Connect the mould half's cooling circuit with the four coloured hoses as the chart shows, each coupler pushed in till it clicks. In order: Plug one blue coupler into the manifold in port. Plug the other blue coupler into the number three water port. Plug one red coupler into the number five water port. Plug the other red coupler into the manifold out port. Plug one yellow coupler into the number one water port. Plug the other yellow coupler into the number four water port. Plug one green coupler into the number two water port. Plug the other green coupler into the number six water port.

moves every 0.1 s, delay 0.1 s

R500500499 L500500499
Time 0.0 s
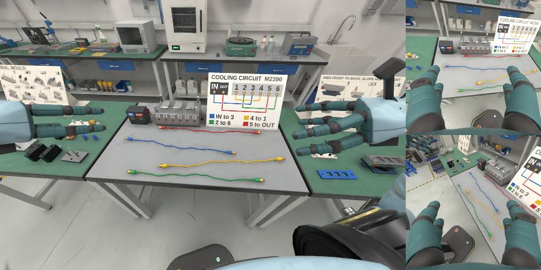C546 R556548303425554538553515584112t519434631i519566631m481566631r481434631e610592266 L429546307523557579597487481112t519566631i519434631m481434631r481566631e379573231

R500498499 L500498499
R500493499e500494500 L500493499e500494500
R500486499e500486500 L500486499e500487500
R500478498e500479500 L500478498e500479500
R500472498e502472501 L500471498e500473502
R500467498e504467502 L500466498e499469504
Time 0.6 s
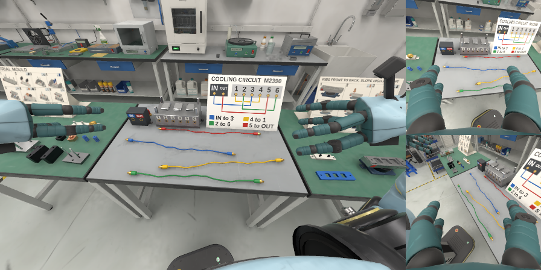C546 R556548303425554538552515584112t519434631i519566631m481566631r481434631e610591266 L429546307523557579597487481112t519566631i519434631m481434631r481566631e379572231

R500468499e503468502 L500467499e500469503
R500470499e501470501 L500470499e500471501
R500471499e500472500 L500472499e500472500
R500471499e500472500 L500472499e500473500
R500471499e500472500 L500472499e500472500
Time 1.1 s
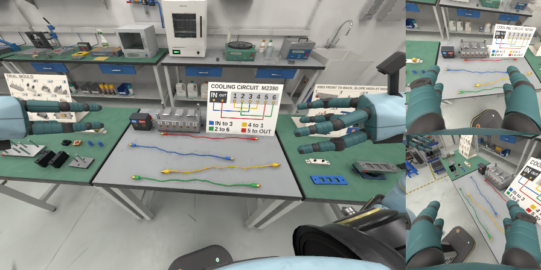C546 R556546302425554538553515584112t519434631i519566631m481566631r481434631e611590266 L429544307523557579597487481112t519566631i519434631m481434631r481566631e379571232

R500472499e500473500 L500472499e500472500
R500474499e499475499 L500474499e500474499
R500473498e499474500 L500473499e500473500
R500472498e499473500 L500472498e500473500
R500471498e500472500 L500471498e500472500
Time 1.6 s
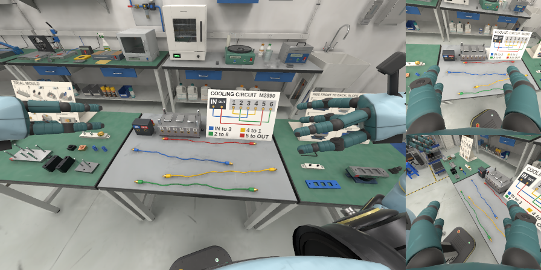C546 R556546303425554538553515584112t519434631i519566631m481566631r481434631e611590266 L429544307523557579597487481112t519566631i519434631m481434631r481566631e379571232

R500472499e500473499 L500472498e500473499
R500474499e499474499 L500474499e500473499
R500477499e497478498 L500477499e500476497
R500483499e496484498 L500483499e500481496
hold
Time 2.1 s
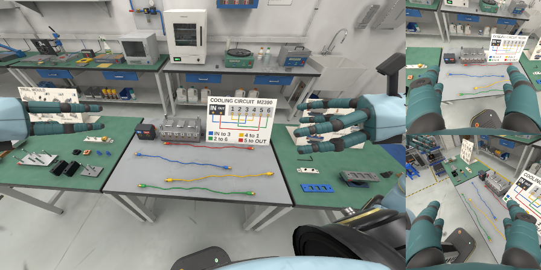C546 R556547303425554538553515584112t519434631i519566631m481566631r481434631e611590266 L429545307523557579597487481112t519566631i519434631m481434631r481566631e379572232

hold
hold
hold
B501501499
R500499498 B505505495
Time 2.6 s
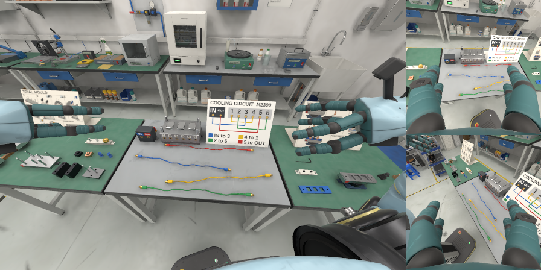C546 R556548303425554538552515584112t519434631i519566631m481566631r481434631e610592266 L429546307523557579597487481112t519566631i519434631m481434631r481566631e379573231

B513511488
B523519479
L495501502 B532527471
B540533464
B546538459
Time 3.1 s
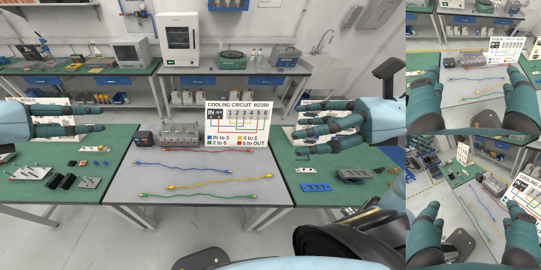C546 R555548303425554538552515584112t519434631i519566631m481566631r481434631e610592267 L428546307523557579597487481112t519566631i519434631m481434631r481566631e380573228

B551541455
B553542453
B553542452
B551541454
B548539457
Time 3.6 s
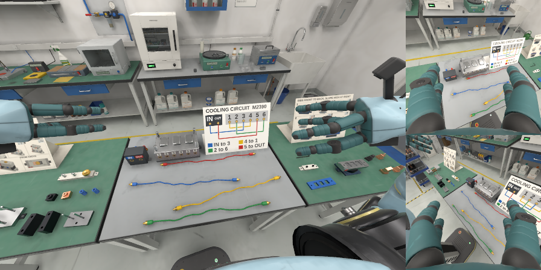C546 R556548303425554538553515584112t519434631i519566631m481566631r481434631e612592266 L429546307523557579597487481112t519566631i519434631m481434631r481566631e382572227

B543535461
B537530467
B528524474
B519516483
B509508491
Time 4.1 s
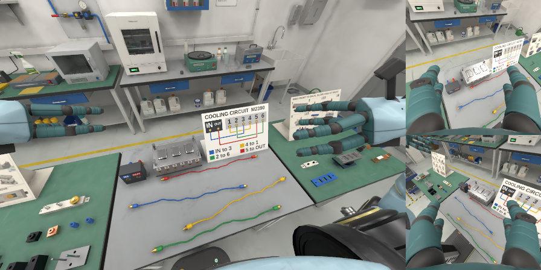C546 R556548302425554538553515584112t519434631i519566631m481566631r481434631e612592265 L429546307523557579597487481112t519566631i519434631m481434631r481566631e382572228

hold
hold
hold
hold
hold
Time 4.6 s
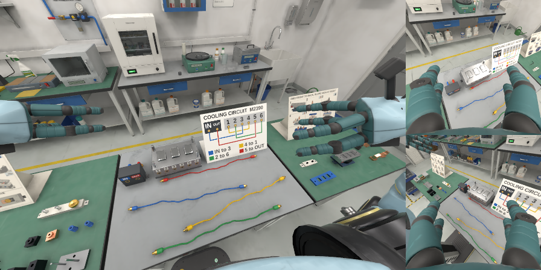C546 R556548302425554538552515584112t519434631i519566631m481566631r481434631e609592266 L429546307523557579597487481112t519566631i519434631m481434631r481566631e378572231

hold
hold
hold
hold
hold
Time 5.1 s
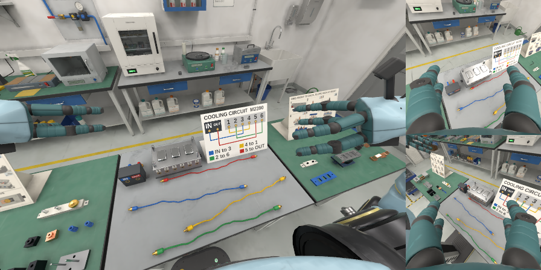C546 R556548302425554538553515584112t519434631i519566631m481566631r481434631e610592266 L429546307523557579597487481112t519566631i519434631m481434631r481566631e379572231

hold
L500500499
L504500498499501498500
L512501497498503494500e500500500
L523503496496506487500e500499499
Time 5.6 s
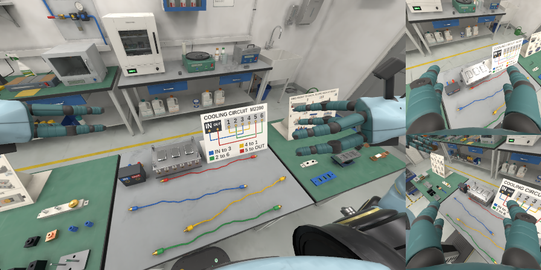C546 R556548302425554538553515584112t519434631i519566631m481566631r481434631e610592266 L430546307524557578597486480112t519566631i519434631m481434631r481566631e379572231

L535504494493509480500e499499498
L547503490488512472500e499499500
L557500484483514463500e499498499
L564494478477515455500e500498500
L566486473469515447500e499499498
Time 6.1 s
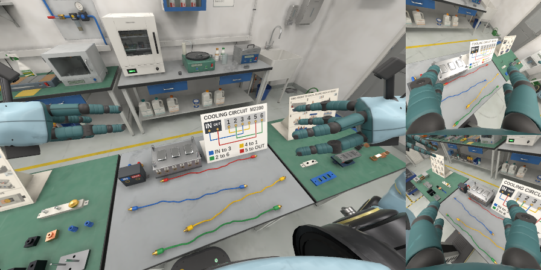C546 R556548303425554538553515584112t519434631i519566631m481566631r481434631e610592266 L447547304553554565583452472112t519566631i519434631m481434631r481566631e379572231

L563474470460514439500e499498497
L554462472450511433500e499498496
L541450480439509428500e499499497
L523442496429506425500e499499497
L503442518419503423500e499499497
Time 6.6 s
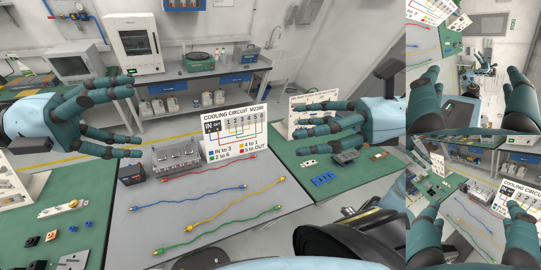C546 R556548303425554538553515584112t519434631i519566631m481566631r481434631e610592266 L471534293594515529511402516112t519566631i519434631m481434631r481566631e378570230

L483452544411500422500e499499497
L465475569404497421500e499500496
L450508589398493421500
L441553599393487422500
L438601595390480425500
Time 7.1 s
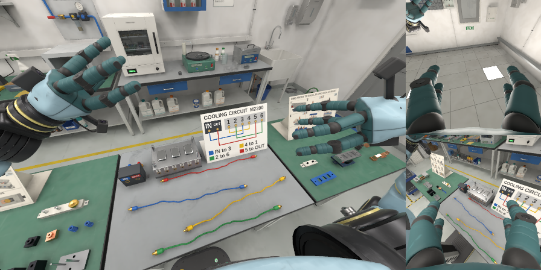C546 R556548302425554538553515584112t519434631i519566631m481566631r481434631e610592266 L461520315576462553449516584112t519566631i519434631m481434631r481566631e378569229

L443644572388473431500
L453673536389468440500
L464679498398466456500
L471663468411467477500e502504505
L474637449424473496500
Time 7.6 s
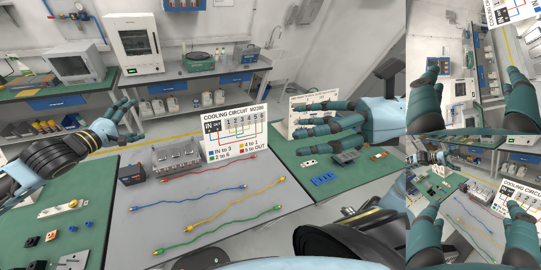C546 R556548302425554538553515584112t519434631i519566631m481566631r481434631e610592266 L440580338535534587502593463112t519566631i519434631m481434631r481566631e378570227

L476610438435480507500
L478587431442486511500
L480567430449490512500
L482549433455493512500
L485535440462495511500
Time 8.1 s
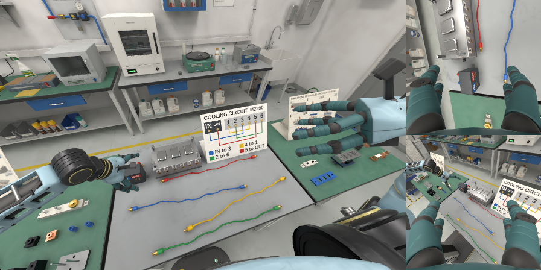C546 R556548302425554538553515584112t519434631i519566631m481566631r481434631e610592266 L430622313512592537515535408112t519566631i519434631m481434631r481566631e379572230

L488523450469497509500
L491515461476498508500
L494508474484499505500
L496504485
hold
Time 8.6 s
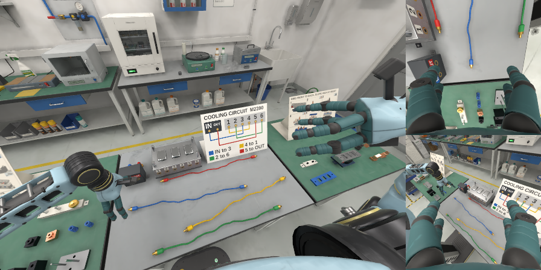C546 R556548302425554538553515584112t519434631i519566631m481566631r481434631e610592266 L426630295501600503517502401112t519566631i519434631m481434631r481566631e380573232

L499500497498500501500
hold
hold
hold
hold
hold
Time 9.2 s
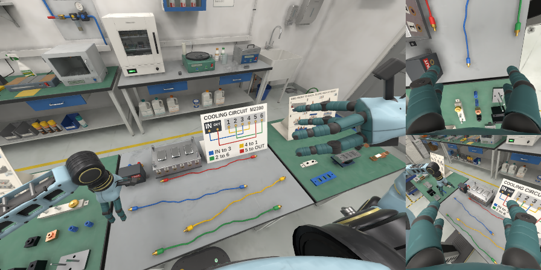C546 R556548302425554538552515584112t519434631i519566631m481566631r481434631e610592266 L426630294500600500517500401112t519566631i519434631m481434631r481566631e380573233

L500499498
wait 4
R496499498499499501500
R489498498497496503500
R479496498494492506500e505493500
R468494498490489509500e508490500 L499500499
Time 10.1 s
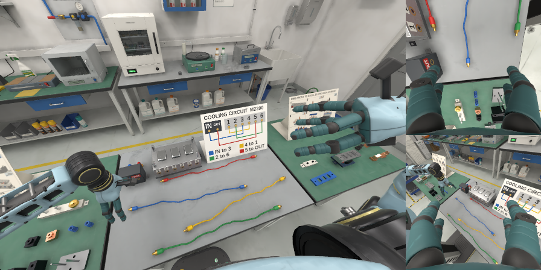C546 R554548302423553535550517585112t519434631i519566631m481566631r481434631e610592266 L426630294500600500517500401112t519566631i519434631m481434631r481566631e380573233

R458493497484486513500e510486500
R450492496478485517500e510484501
R443492497470485521500e511482501
R440493500461487525500e511480501
R438497506452491527500e511478501
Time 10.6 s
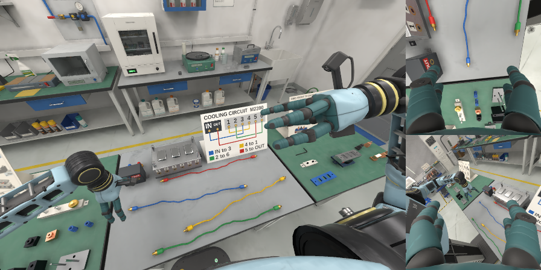C546 R535545301409542505527549583112t519434631i519566631m481566631r481434631e614585266 L426630294500600500517500401112t519566631i519434631m481434631r481566631e380573233

R440504517442499527500e510475502
R443519532433508524500e510474502
R449542549425518520500e509473503
R460574564419530513500e508472504
R477600573414541507500e507473504
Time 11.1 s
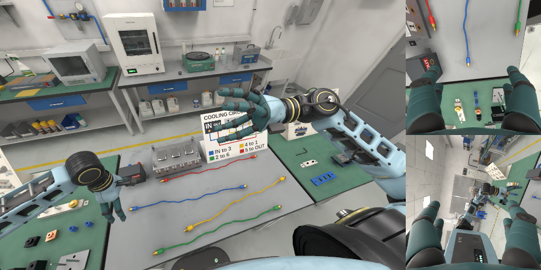C546 R511550311401503489501599513112t519434631i519566631m481566631r481434631e619574268 L426630294500600500517500401112t519566631i519434631m481434631r481566631e380573232

R499608579411550505500e505479504
R521599581410558509500
R540588577410563514500
R553586564411568518500
R562590543413570520500e497499508
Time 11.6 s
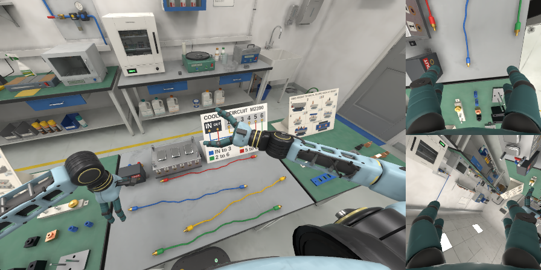C546 R514588345416513552458545421112t519434631i519566631m481566631r481434631e620567270 L426630294500600500517500401112t519566631i519434631m481434631r481566631e380573232

R566592519415572521500e496502509
R562584496418574524500e494505511
R552568479425575525500e493508513
R539551467434572523500e491509515
R527536459442567518500e490510516
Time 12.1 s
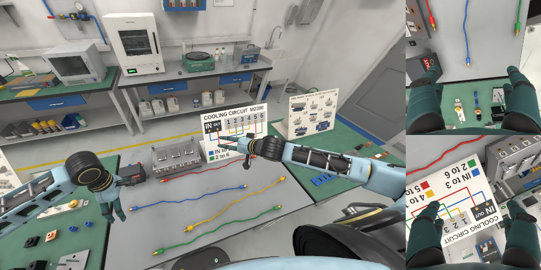C546 R539622351468570563410457502112t519434631i519566631m481566631r481434631e619568273 L426630294500600500517500401112t519566631i519434631m481434631r481566631e380573232

R519524455450561512500e490509516
R514514453456554506500e489509516
R511507455462547501500e490507515
R508501459468539498500e491505514
R506497465474531496500e492505512
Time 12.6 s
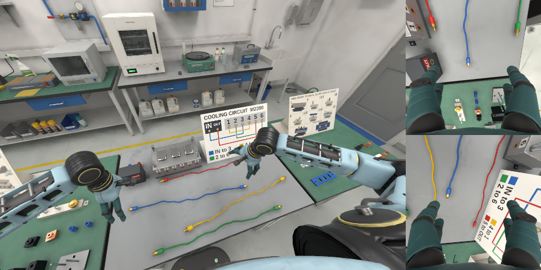C546 R547632332492597522453476585112t519434631i519566631m481566631r481434631e616570278 L426630294500600500517500401112t519566631i519434631m481434631r481566631e380573232

R505495472481523495500e493503510
R503495480486516496500
R502497487
hold
R501499497
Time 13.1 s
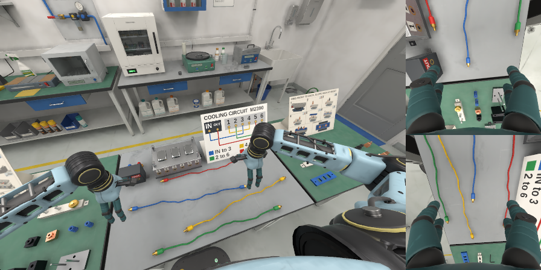C546 R548631323500600501478499598112t519434631i519566631m481566631r481434631e613571282 L426630294500600500517500401112t519566631i519434631m481434631r481566631e380573232

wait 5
R500499498
hold
hold
hold
R500511499t500504500i500495500m500495500r500505500 L500512501t500495500i500505500m500505500r500495500
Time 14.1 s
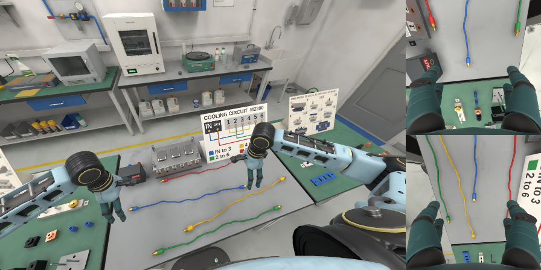C546 R548630322500600500478500598112t519434631i519566631m481566631r481434631e613571282 L426630294500600500517500401112t519566631i519434631m481434631r481566631e380573232

R500525499500501500500t500512500i500488500m500488500r500512500 L499525503t500488500i500512500m500512500r500488500
R500543499t500512500m500488500 L498543506t500488500i500512500m500512500r500488500
R500554499t500511500i500489500m500489500r500511500 L497554508t500489500i500511500m500511500r500489500e508516507
R500561498t500511500i500489500m500489500r500511500 L497561509t500489500i500511500m500511500r500489500
R500561498t500511500i500489500m500489500r500511500 L497562509t500489500i500511500m500511500r500489500
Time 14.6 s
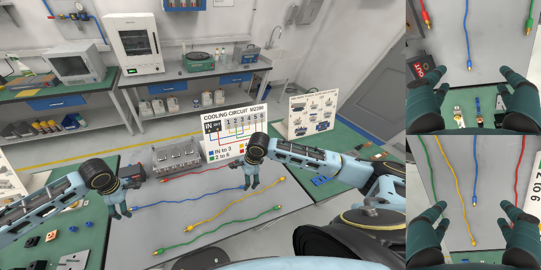C546 R548644322500600499479500598089t519448631i519553631m481553631r481447631e612575281 L425644296500600499517499401089t519552631i519447631m481447631r481553631e382577234

R500553498t500511500i500489500m500489500r500511500 L497553507t500489500i500511500m500511500r500489500
R501541498501500499500t500511500i500489500m500489500r500511500 L498542504t500489500i500511500m500511500r500489500
R501525498t500511500i500489500m500489500r500511500 L499525501t500489500i500511500m500511500r500489500
Rt500511500i500489500m500489500r500511500 Lt500489500i500511500m500511500r500489500
Rt500512500i500488500m500488500r500512500 L500504499t500488500i500512500m500512500r500488500
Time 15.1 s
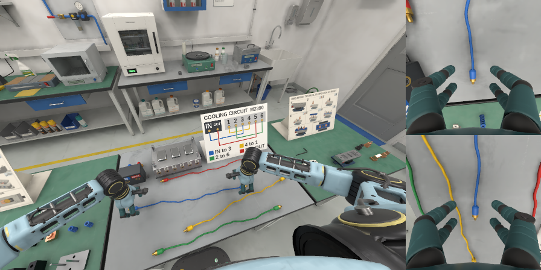C546 R549662322501600500479501598057t519465631i519538632m481538632r481462632e608584280 L424662299500600499517499401057t519535631i519462631m481462631r481538632e386584236

Rt500505500i500488500m500488500r500512500 Lt500495500i500512500m500512500r500488500
Rt500506500i500495500m500495500r500505500 Lt500494500i500505500m500505500r500495500
Ri500494499m500494499r500506499 Li500506499m500506499r500495499
Rt500507498i500493498m500493498r500507498 Lt500493498i500507498m500507498r500493498
Rt500501499i500498499m500498499r500502499 Lt500499499i500502499m500502499r500498499
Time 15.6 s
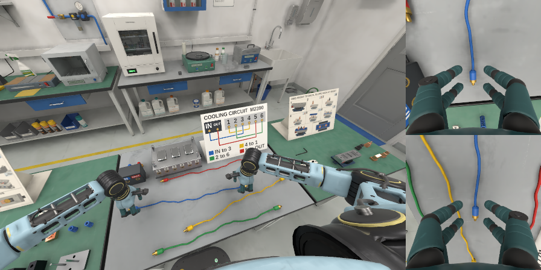C546 R549663322501600500479500598035t519475631i519526631m481526631r481474631e608584280 L424663299500600500517500401035t519525631i519474631m481474631r481526631e386584236

Ri500499500m500499500r500501500 Li500501500m500501500r500499500
Rt500498501 Lt500502501
R500501499t500501500i500498500m500498500r500502500 L500500499t500499500i500502500m500502500r500498500
R500503500t500508498i500488497m500488497r500512497 L500503499t500492498i500512497m500512497r500488497
R500506500t500503499i500495499m500495499r500505499 L500505499500499500500t500497499i500505499m500505499r500495499
R501507501t500509498i500486496m500486496r500514496 L500507499t500491498i500514496m500514496r500486496
